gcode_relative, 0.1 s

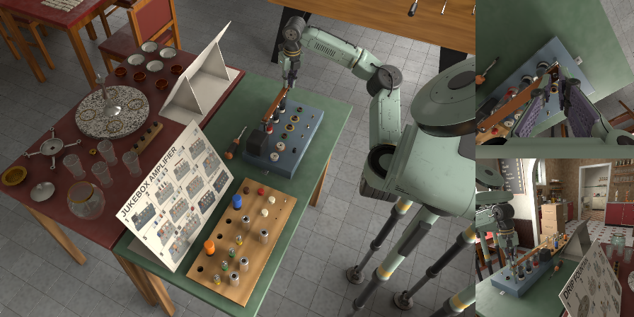R 678 -341 162, 0 0 -100, -63 -78 0, 11. Base. Camera 303 780 1189, 29 -53 -79, -89 -46 -2

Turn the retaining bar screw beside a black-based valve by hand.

G91 G1 X1.1 Y0.7 Z0.0 A0.0 B0.1 C-12.5 S6.7
